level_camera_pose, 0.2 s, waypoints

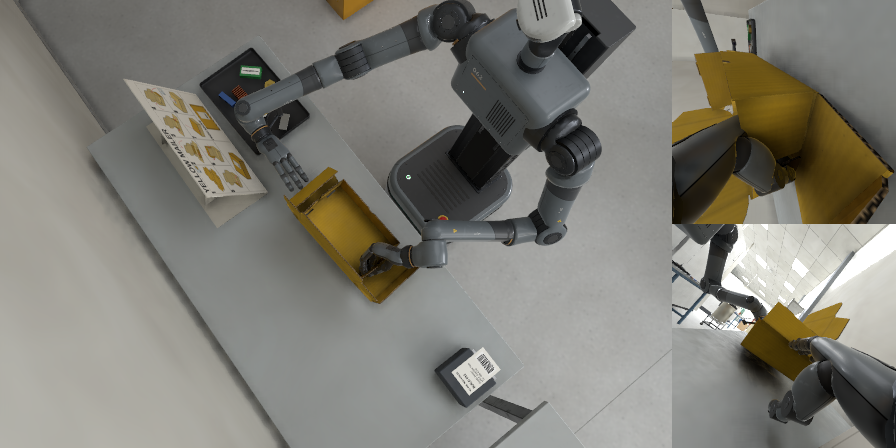R -132 1464 495, 38 75 -55, 42 -66 -62, 96, tips 17 22 124, 32 130 109, 6 138 115, -21 133 108. L 97 1484 203, -55 64 -53, 69 -2 -73, 0, tips 16 -33 123, 24 -48 124, 6 -49 123, -13 -49 120. Base. Camera 1511, 0 97 22, 100 0 0
R467866374538575445542434438096t500500500i500500500m500500500r500500500 L524871301445564447569498427000t500500500i500500500m500500500r500500500 B500500500

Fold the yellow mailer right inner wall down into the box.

R467864374538575445542434438096t500499500i500503498m500501499 L524873301447563444569493428000t503480493i499508496m500501500
